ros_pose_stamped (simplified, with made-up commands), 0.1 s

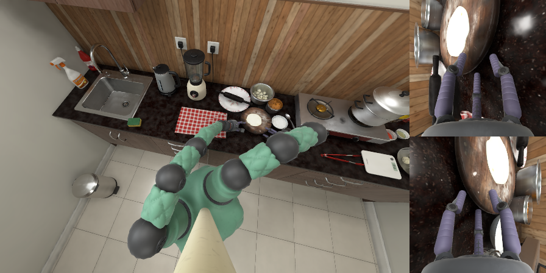R 164 -697 29, 83 2 -56, 56 1 83, 50. L 315 -565 28, -13 -82 -56, -81 42 -41, 50. Camera 24 -40 976, 35 -22 -91, -54 -84 0
right_pose: {position: {x: 0.1639, y: -0.6968, z: 0.0288}, orientation: {x: 0.619, y: 0.630, z: 0.335, w: 0.327}}
right_gripper: {position: 0.0501}
left_pose: {position: {x: 0.3147, y: -0.5650, z: 0.0283}, orientation: {x: 0.379, y: -0.798, z: 0.385, w: 0.267}}
left_gripper: {position: 0.0504}

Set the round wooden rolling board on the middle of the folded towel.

right_pose: {position: {x: 0.1754, y: -0.6966, z: 0.0251}, orientation: {x: 0.620, y: 0.630, z: 0.335, w: 0.327}}
left_pose: {position: {x: 0.3127, y: -0.5767, z: 0.0243}, orientation: {x: 0.380, y: -0.798, z: 0.386, w: 0.266}}
